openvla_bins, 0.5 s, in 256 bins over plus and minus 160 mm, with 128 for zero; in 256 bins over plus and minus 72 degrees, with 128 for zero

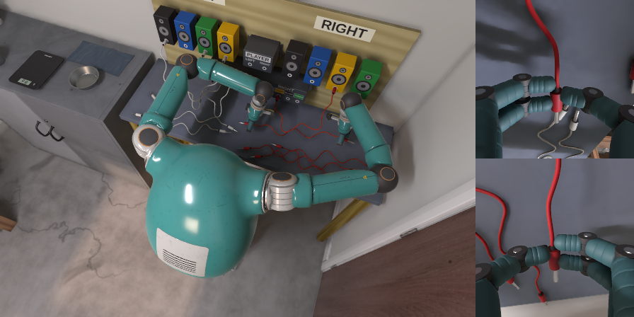R 449 -82 1253, 17 52 84, 49 -78 39, 5, tips 0 -13 129, 12 8 130, -12 11 131. L 51 -150 1293, -19 42 89, -23 86 -45, 5, tips 0 14 129, 12 -7 130, -12 -9 131. Base. Camera 1978, 1 -46 -89

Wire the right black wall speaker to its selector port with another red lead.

113 127 40 128 114 102 0 128 128 128 128 128 128 128 127 128 131 145 81 123 145 165 0 128 128 128 128 128 128 128 128 128 128 128 128
